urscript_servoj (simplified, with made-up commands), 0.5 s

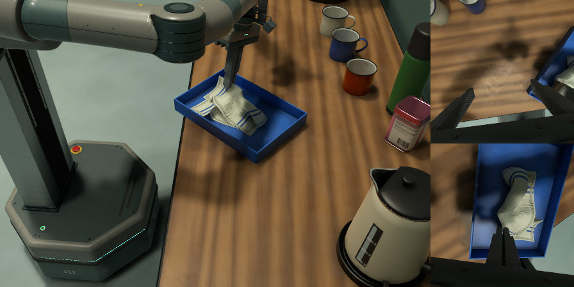R joints 92 16 -100 90 -84 92 113, 584 -61 860, -15 -18 -97, -62 -75 23, 3. L joints 94 26 -82 86 93 -100 60, 665 129 996, 0 0 -100, 0 -100 0, 128. Torso joints 651. Camera 633 -1077 1624, -6 71 -70, 100 8 0
right: servoj([1.5973, 0.2722, -1.7514, 1.5630, -1.4581, 1.6131, 1.9656])
right: rq_move(250)
left: servoj([1.6364, 0.4577, -1.4269, 1.5031, 1.6155, -1.7466, 1.0548])
left: rq_move(0)
set_torso([0.651])

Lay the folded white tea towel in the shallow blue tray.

right: servoj([1.5429, 0.3115, -1.7333, 1.6271, -1.5966, 1.4358, 2.0050])
right: rq_move(246)
